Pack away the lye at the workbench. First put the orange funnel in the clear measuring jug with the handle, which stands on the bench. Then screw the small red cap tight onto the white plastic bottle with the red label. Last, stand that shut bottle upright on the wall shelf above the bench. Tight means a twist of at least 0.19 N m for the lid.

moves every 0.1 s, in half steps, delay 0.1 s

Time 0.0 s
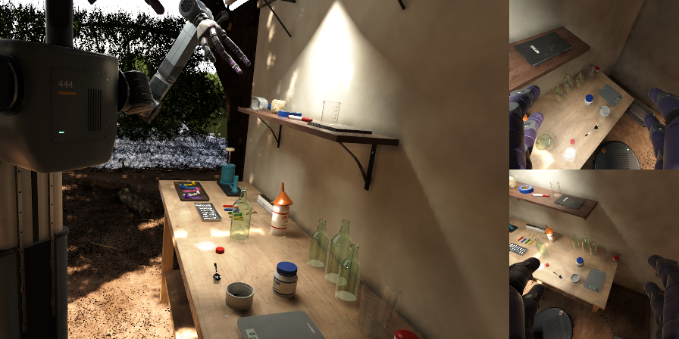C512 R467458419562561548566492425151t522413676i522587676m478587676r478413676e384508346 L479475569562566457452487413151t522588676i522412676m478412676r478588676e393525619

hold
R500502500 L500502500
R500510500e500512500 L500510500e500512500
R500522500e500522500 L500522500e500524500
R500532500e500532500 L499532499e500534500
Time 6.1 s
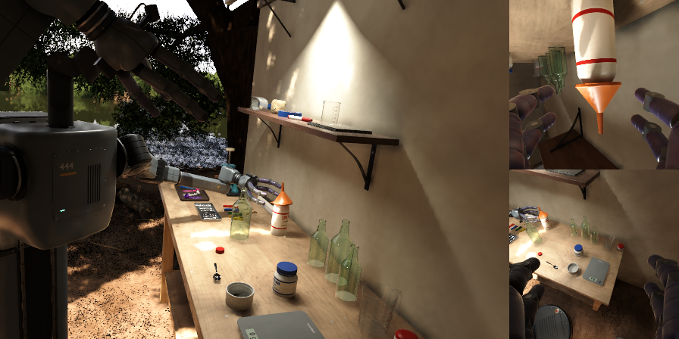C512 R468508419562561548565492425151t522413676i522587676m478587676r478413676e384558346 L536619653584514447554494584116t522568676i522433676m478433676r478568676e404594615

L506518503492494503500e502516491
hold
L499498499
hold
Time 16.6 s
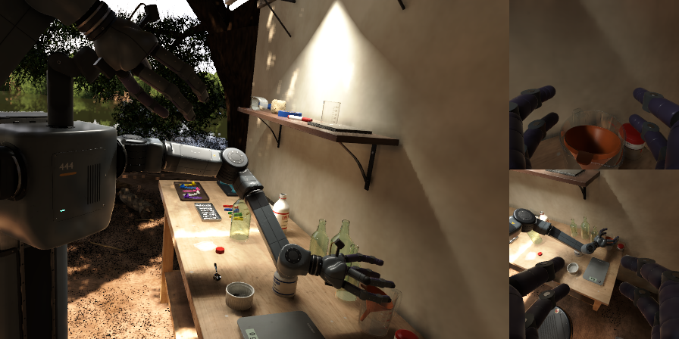C512 R468508419562561548566492425081t522447676i522547676m478547676r478453676e384558346 L608622482599507487487500401111t522565676i522435676m478436676r478564676e488568567

Rt500511499i500488498m500488498r500512498
Rt500501501i500506501m500506501r500494501
Rt500499500
L500498500
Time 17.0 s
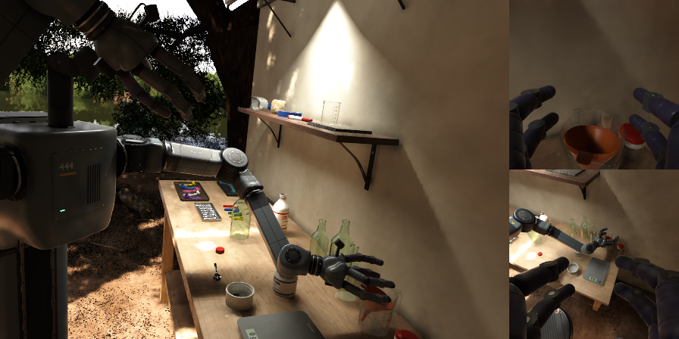C512 R468508419563561548565492425067t522455676i522541675m478541675r478459675e384558346 L608622482599507487487500401111t522565676i522435676m478436676r478564676e488568567

L486486501
L468472503
R499512516496492496500 L454462507
R499528537490478491500 L447458508497498500500
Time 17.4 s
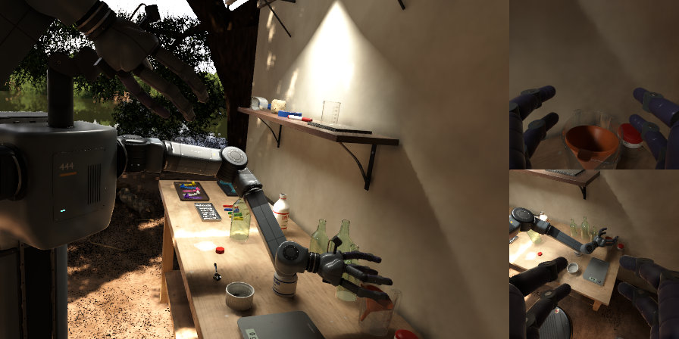C512 R468508419562561548566493425073t522453676i522546676m478546676r478454676e384558346 L605620482599507487487500401111t522565676i522435676m478436676r478564676e487567570

R503546556484466488500 L443456516483492498500
R505562572479456484500 L440458524467484497500
R507568579478450483500 L441464533456478495500e484498526
R504570582478450480500 L445466537450474496500
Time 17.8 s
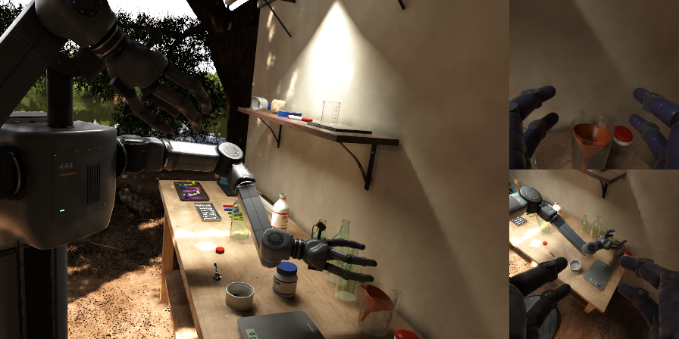C512 R468519433554562557582475449073t522453676i522546676m478546676r478454676e390566348 L591609487600505494495483402111t522565676i522435676m478436676r478565676e482565580

R504568582481450480500 L451468542446474494500
R504568582481448480500 L453472546446474494500
R503570583481448480500 L456474552446474492500
R503568583483448480500 L459478555447474490500
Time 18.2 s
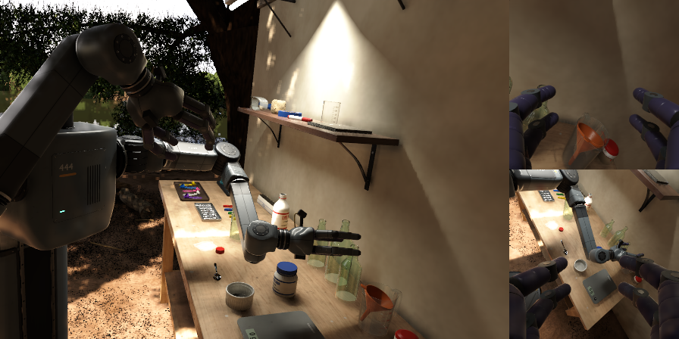C512 R469534451540565565589457489073t522453676i522546676m478546676r478454676e399575354 L580602497599503511511446416111t522565676i522435676m478436676r478565676e479566585

R503568583485448478500 L464484561446474489500
R501570582485448475500 L468488565446476489500
R499570582486448471500 L473492575445476486500
R497570581487448470500 L476498583447474484500e475498528
